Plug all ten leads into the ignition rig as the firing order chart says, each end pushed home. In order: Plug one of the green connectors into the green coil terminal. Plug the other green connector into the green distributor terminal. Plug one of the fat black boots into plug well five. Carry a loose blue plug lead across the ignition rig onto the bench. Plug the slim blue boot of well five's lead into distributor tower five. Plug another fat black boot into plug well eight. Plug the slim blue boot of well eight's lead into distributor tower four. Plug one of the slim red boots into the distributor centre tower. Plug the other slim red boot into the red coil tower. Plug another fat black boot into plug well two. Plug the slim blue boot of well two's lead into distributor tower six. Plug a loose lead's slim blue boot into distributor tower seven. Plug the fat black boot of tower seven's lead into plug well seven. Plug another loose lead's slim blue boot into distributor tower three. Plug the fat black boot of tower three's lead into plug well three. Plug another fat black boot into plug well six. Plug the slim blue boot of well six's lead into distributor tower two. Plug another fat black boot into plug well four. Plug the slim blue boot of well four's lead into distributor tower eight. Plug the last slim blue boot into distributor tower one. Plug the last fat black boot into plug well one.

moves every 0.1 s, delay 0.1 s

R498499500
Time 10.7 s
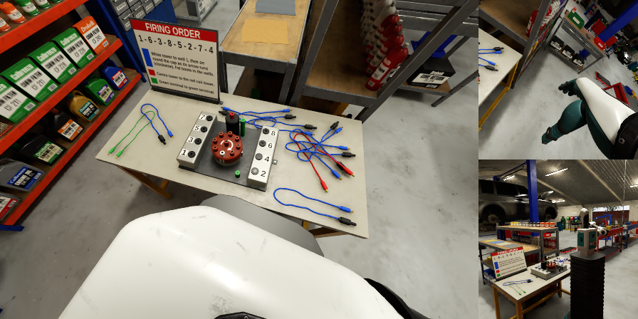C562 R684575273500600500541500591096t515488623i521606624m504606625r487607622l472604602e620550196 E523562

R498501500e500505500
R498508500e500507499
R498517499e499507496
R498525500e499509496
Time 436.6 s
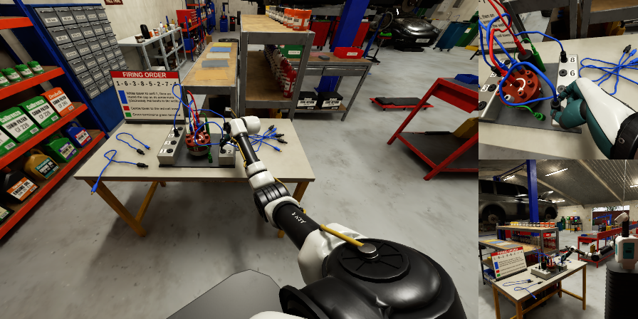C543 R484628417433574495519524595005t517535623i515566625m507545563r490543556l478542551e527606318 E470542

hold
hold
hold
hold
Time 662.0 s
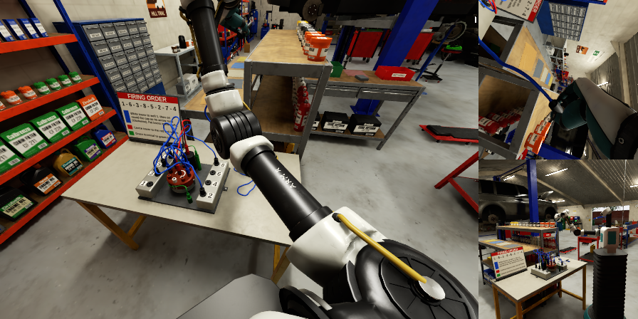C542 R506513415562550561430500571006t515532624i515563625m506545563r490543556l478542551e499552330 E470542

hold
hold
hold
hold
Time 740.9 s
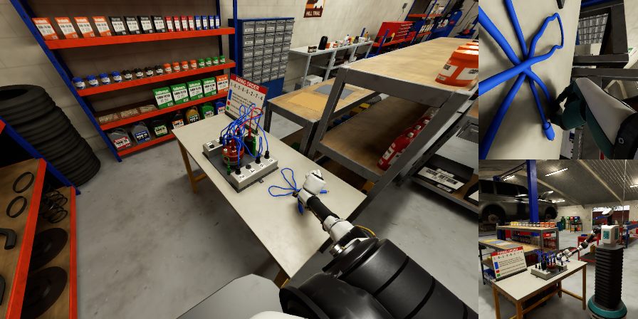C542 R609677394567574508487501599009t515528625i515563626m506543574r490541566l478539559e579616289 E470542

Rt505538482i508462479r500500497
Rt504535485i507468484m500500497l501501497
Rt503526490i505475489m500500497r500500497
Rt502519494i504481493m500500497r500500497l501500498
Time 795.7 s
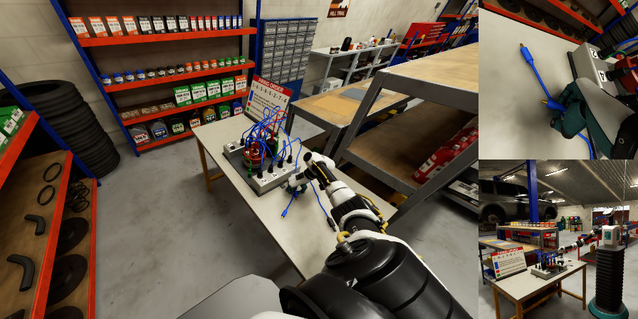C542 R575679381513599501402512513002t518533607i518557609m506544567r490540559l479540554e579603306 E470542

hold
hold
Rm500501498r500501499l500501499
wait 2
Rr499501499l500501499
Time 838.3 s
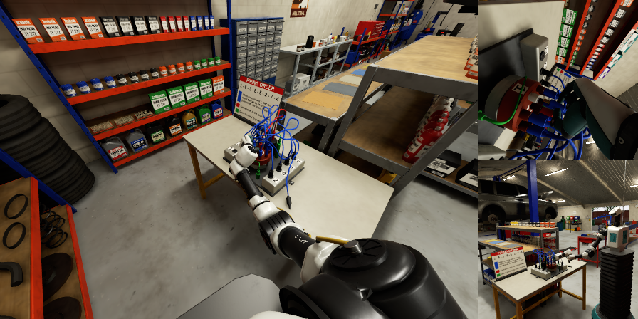C542 R524635426568543560433502574002t518534606i519558609m507545563r490543556l478542551e529620305 E470542

hold
hold
Ri506476479
hold
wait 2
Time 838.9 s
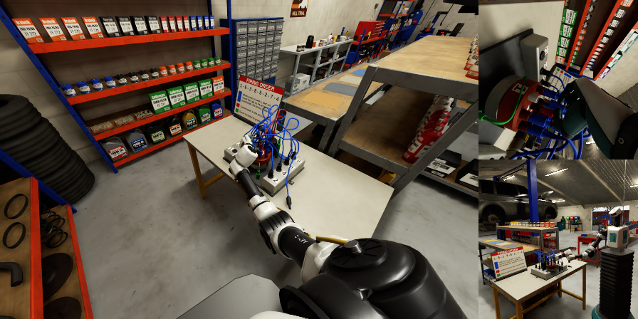C542 R524635426568543560433502574002t518534606i518558608m507545563r490543556l478542551e529620305 E470542

hold
hold
hold
hold
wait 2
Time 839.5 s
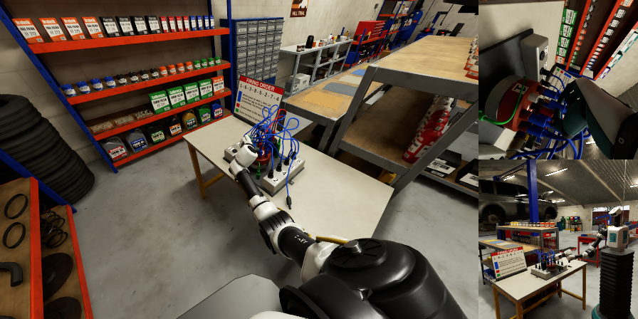C542 R524635426568543560433502574003t518534606i518558608m507545563r490543556l478542551e529620305 E470542

hold
hold
hold
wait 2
R500499499501500497500
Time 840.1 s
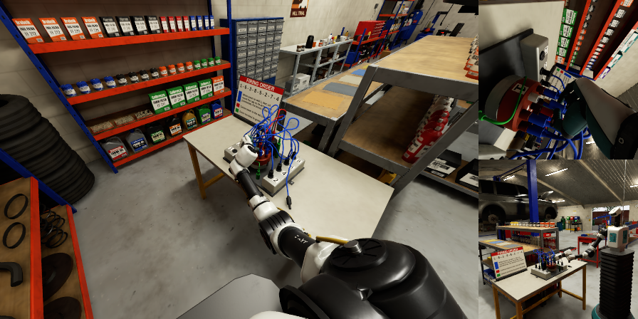C542 R524635426568543560433502574003t518533606i518558608m507545563r490543556l478542551e529620305 E470542

R500500499502500493500
R499501500502500492500
R499501500502500492500
R500504499
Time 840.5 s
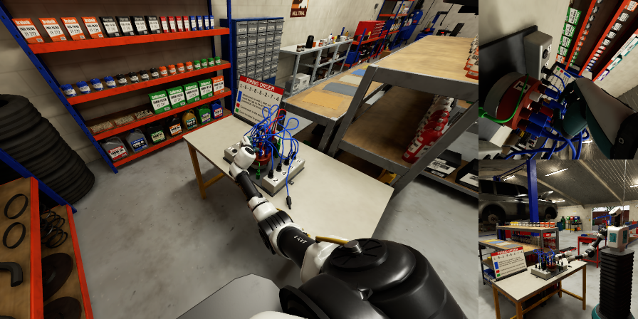C542 R524636427572535560434506575003t518533606i518558608m507545563r490543556l478542551e528620305 E470542

R500506498
R500506498
R500504499
R500502499
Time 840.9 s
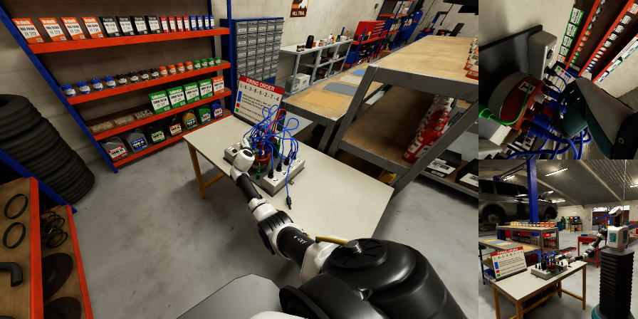C542 R524638427572534561434507575003t518533606i518558608m507545563r490543556l478542551e528620305 E470542

R500503499
hold
R499503498
R499502498
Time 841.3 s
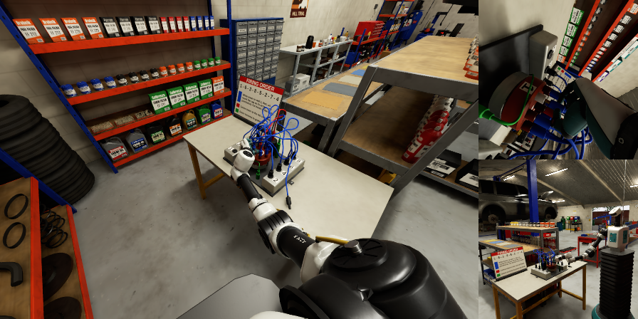C542 R525639427572534561434507575003t518533606i518558608m507545563r490543556l478542551e528620305 E470542

hold
hold
hold
R500501498497499503500
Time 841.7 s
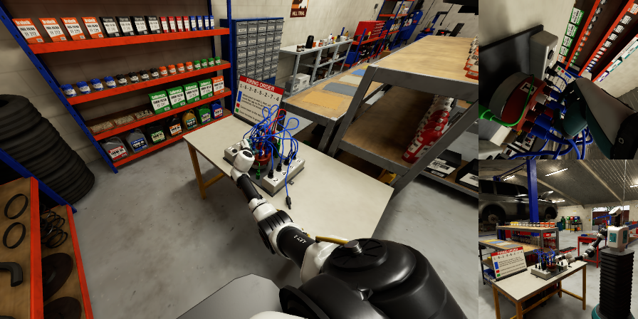C542 R524639427572533561434507575003t517533606i518558608m507545563r490543556l478542551e528620305 E470542

R500501498494498506500
R499501498493497507500
R499502497493497507500
R499506496496495506500
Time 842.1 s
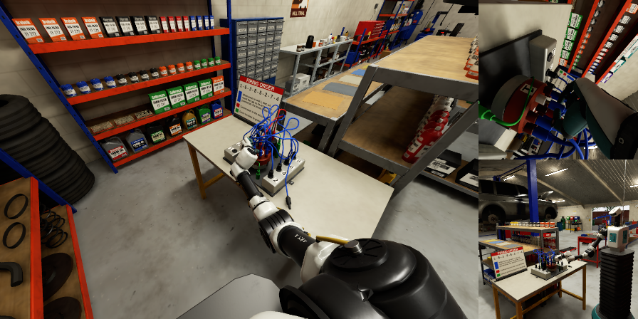C542 R524639427567544560431507572003t517533606i518558608m507545563r490543556l478542551e529619306 E470542

R500510495499494504500
R500513494501492503500
R501514494501492503500
R502517494499490502500
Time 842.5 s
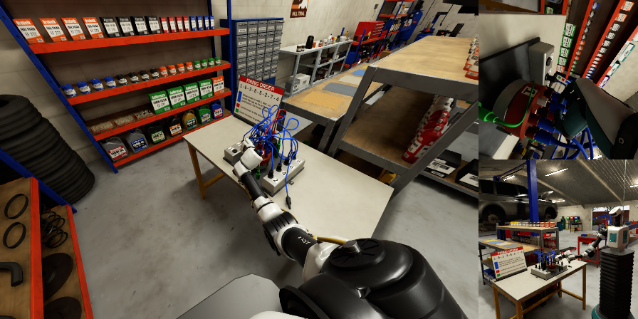C542 R524641428558545568424501564003t515534606i518558608m507545563r490543556l478542551e534621304 E470542

R502519495498489500500
R503517496498489499500t506523485i506476483
R503516497497490499500
R502512498496493499500
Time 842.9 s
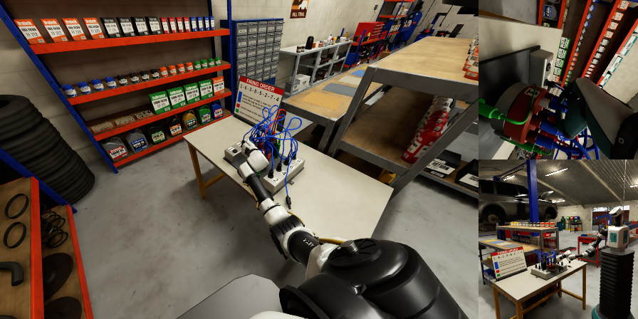C542 R524643428548545576415501553002t514534606i518559609m507545563r490543556l478542551e539622303 E470542

R502504499496496498500
R501501500496499497500
R500497501497499496500i506475481
R500497501
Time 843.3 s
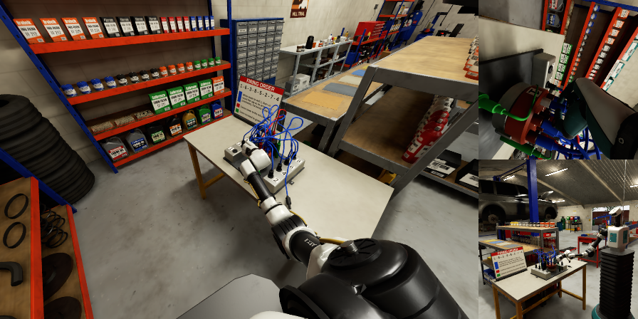C542 R524642427547546575414506551003t516534606i518559609m507545563r490543556l478542551e539622303 E470542

R500497500499499499500
hold
hold
R500496499
R499495499500500500500t502518490i504481487
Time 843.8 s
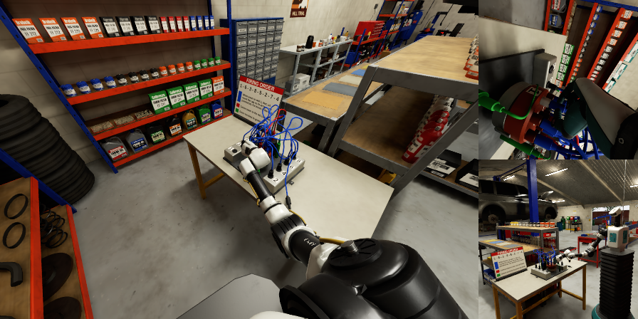C542 R524642427547547575414507550003t517534607i518559609m507545563r490543556l478542551e538622303 E470542

R499496499t501507497i502492496
R499498499t500499500i500501500
Rt500496501i499503500
Rt500495501i499505500
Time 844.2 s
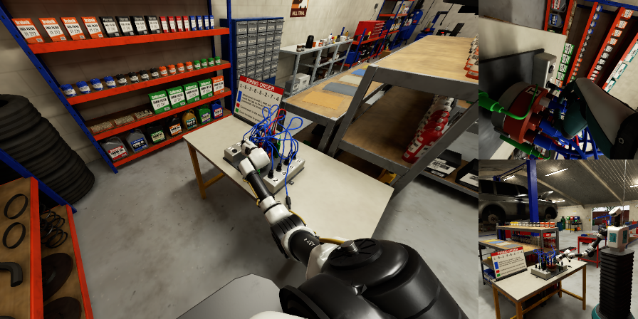C542 R523642427548546575414507551004t517533607i518560610m507545563r490543556l478542551e538622303 E470542

Rt499490500i498511498m500499505r500498504l501498503
R500498498t499489500i499508498m500498507l500499503
R498494493t499489500m500498508r500498507l500499504
R494488486t499493499i500500499m500500506r500500504l500499502
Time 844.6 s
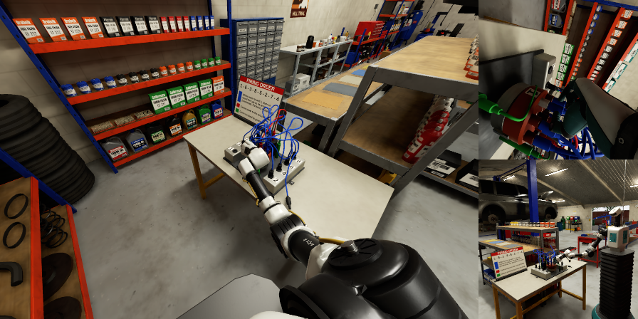C542 R523641426548547574414507551017t517524607i517569608m507543568r490541559l478541553e538622302 E470542

R488479478t499497499i500499500m500501504r500500502l501498504
R483474472t500505499r500500502
R481470470r500500502l501499503
R483471472t501506500m500500501
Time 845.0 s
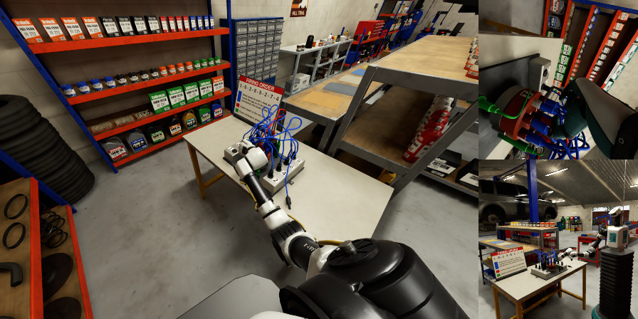C542 R517633418547547575414507550020t516521606i517569608m507544573r490541563l479539557e536626296 E470542

R487475479r500500502l500500502
R491482485
R495490492r500499501
Rr500499501
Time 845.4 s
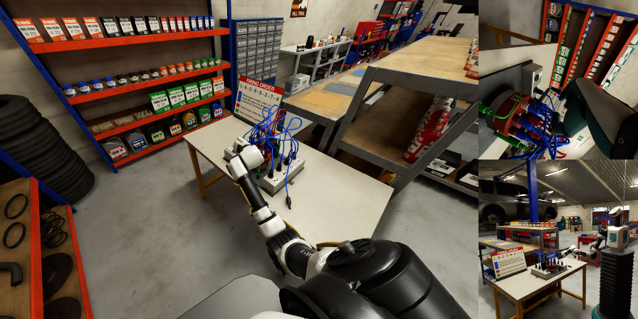C542 R513625410547547575414507550015t517526606i517569608m507544574r490541565l479539560e534627294 E470542

hold
hold
hold
R503490491498499501500t500496500i500503500
R507484481496498502500
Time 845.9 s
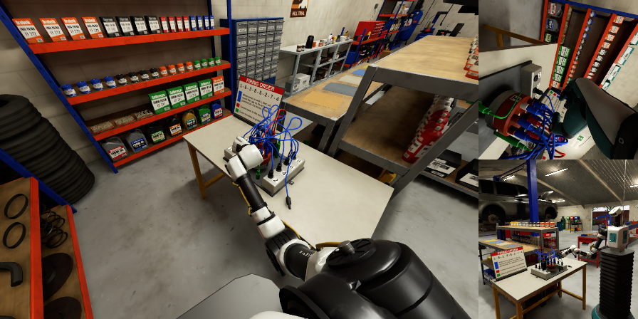C542 R513624409547548574414507550016t517525606i517569608m507544574r490540566l479539560e534627294 E470542

R512483466492496503500
R516492455488495503500
R520506453486495503500
R521519459487496503500
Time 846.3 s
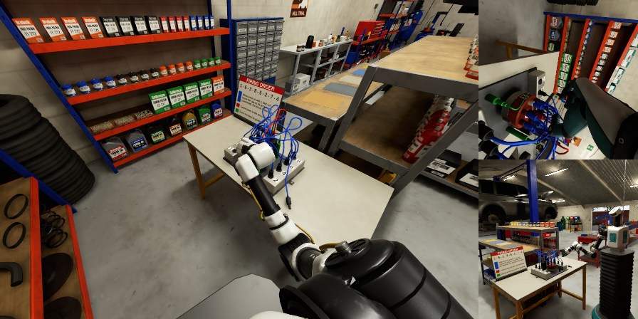C542 R519622394540560570410509543020t517522606i517572608m507544574r490540566l479539560e548628290 E470542

R518522470489497502500
R513518480493498502500
R506510491496500501500
hold
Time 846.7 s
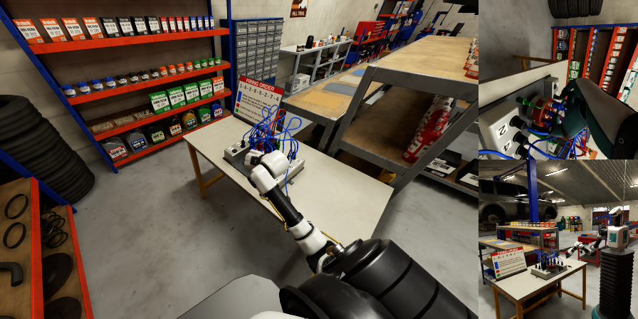C542 R524630384536568564409511540020t517522606i517572608m507544574r490540566l479539560e562627284 E470542

R498499500
hold
R499499499
Rt500499501i500502502
Rt500495508i498508510
Rt502483516i498521516
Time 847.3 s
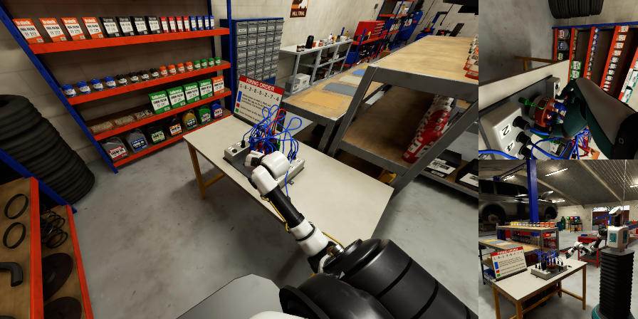C542 R524630384537568563409511540021t517521607i517573609m507544574r490540566l479539560e562627284 E470542

Rt500473516i499527513
Rt500472508i500521506
Rt498483502
Rt497492499i500505499
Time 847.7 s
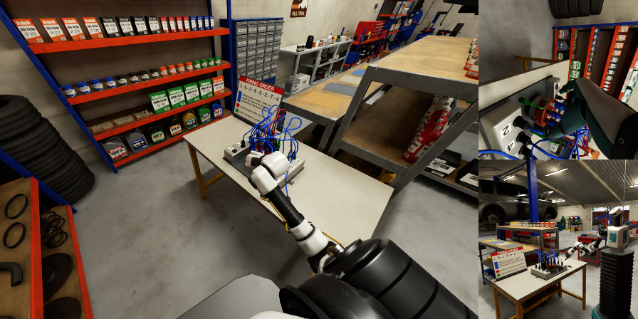C542 R524630384537568563409511540065t518493624i515602625m507544574r490540566l479539560e562627284 E470542

hold
hold
Rt500499500
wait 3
B502502498
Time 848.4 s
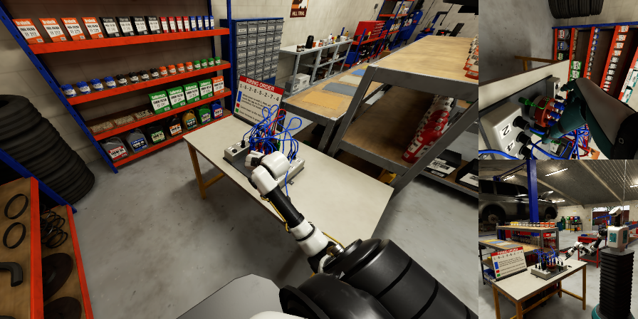C542 R524630384537568563409511540072t515488623i515605624m507544574r490540566l479539560e562627284 E470542

B508509490
B517518480
B527527469
B535534461
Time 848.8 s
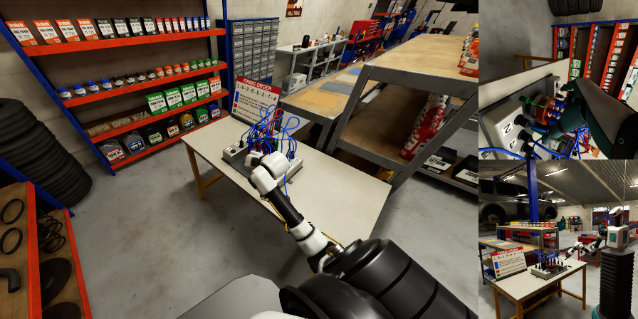C542 R522630384536568564409511540071t515488623i515605624m507544574r490540566l479539560e556627285 E470542

B541540454
B544543450
B546544447
B546544447
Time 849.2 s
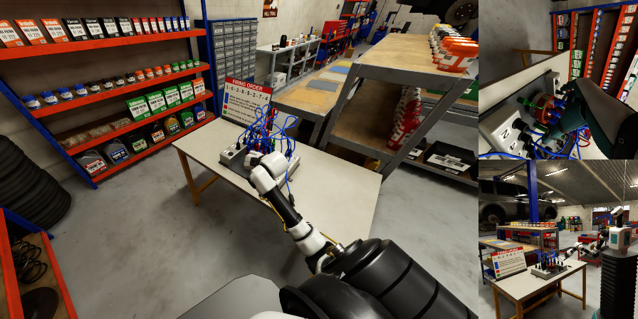C542 R524630384537568563409511540071t515488623i515605624m507544574r490540566l479539560e560627284 E470542

B543542450
B539538455
B533532463
B524524472
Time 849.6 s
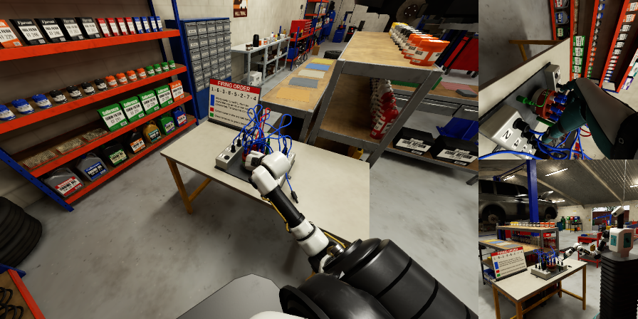C542 R525630385537568563409512540071t515488623i515605624m507544574r490540566l479539560e563627284 E470542

B515516481
B507507492
hold
hold
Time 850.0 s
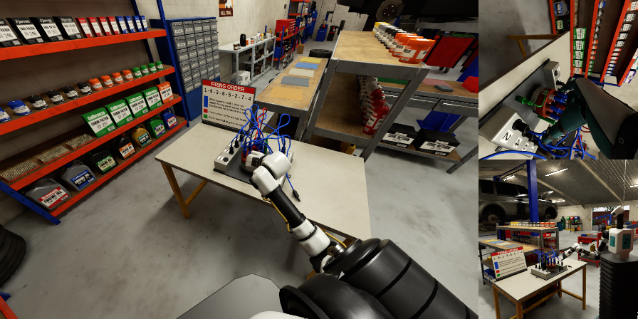C542 R525630384537568563409512540071t515488623i515605624m507544574r490540566l479539560e565626284 E470542

hold
hold
hold
hold
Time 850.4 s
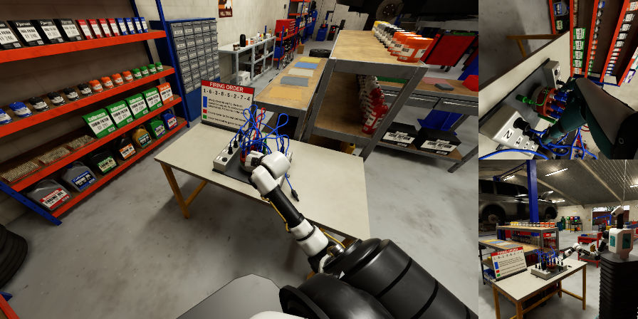C542 R524630384536568563409511540071t515488623i515605624m507544574r490540566l479539560e562627284 E470542

hold
hold
hold
R499498499
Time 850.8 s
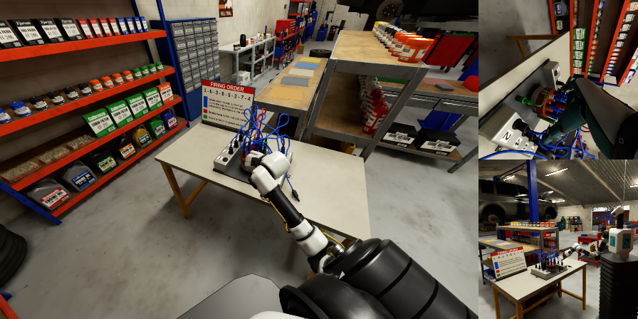C542 R524630384537568563409511540071t515488623i515605624m507544574r490540566l479539560e562627284 E470542

R498498499
hold
hold
hold
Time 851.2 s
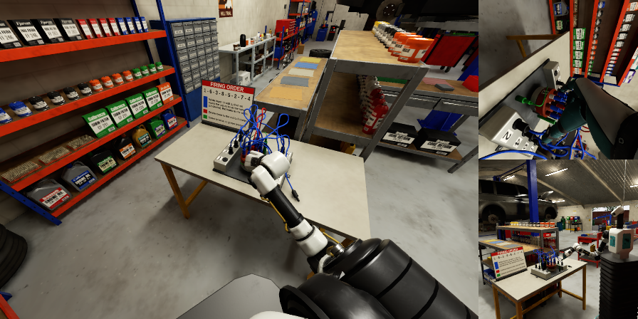C542 R524630384537568563409511540071t515488623i515605624m507544574r490540566l479539560e562627284 E470542

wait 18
R504498498497499499500t500506502i500493502
R509498495494498498500t500514502i500482502
R516505492489496497500t500513501
R520513490486495496500t500510500i500488500
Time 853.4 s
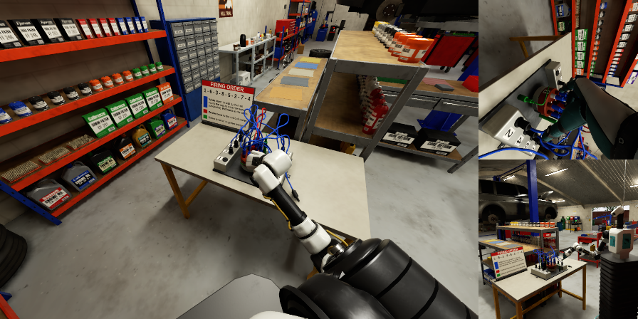C542 R526630383537571560409515538056t515497625i515593626m507544574r490540566l479539560e570623287 E470542

R523517490484495496500t500507499i500490499
R524517489484495496500t500511500i500489500
R525516490484494496500t500512500i500488500
R525515490484494496500t500511500i500495500
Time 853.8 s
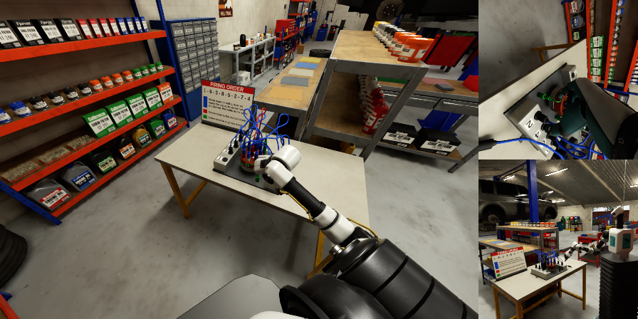C542 R536638378537581546407528526037t515509625i515579625m507544574r490540566l479539560e586610290 E470542

R525516489484495496500t500510500i500495500
R525519487484495497500t500501500i500496500
R526521486484494497500t501514497i502480496m500500498r500500498l500501498
R528521488484494497500t500502499i500497499m499500500r500501500l501500500
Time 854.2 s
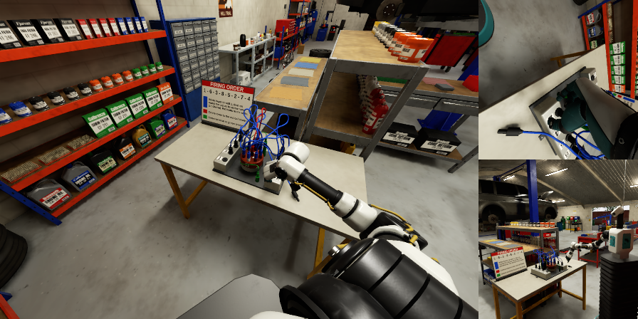C542 R546646373538588530407536511025t515518625i515572625m507544574r490540566l479539560e595599292 E470542

R532517497484494496500t501519496i502485496m500500498r500500498l500500499
R535512508485493496500t499497501i499510502m500500501r500500501l500500501
R531507519485492498500m500500501
R523505523486492500500
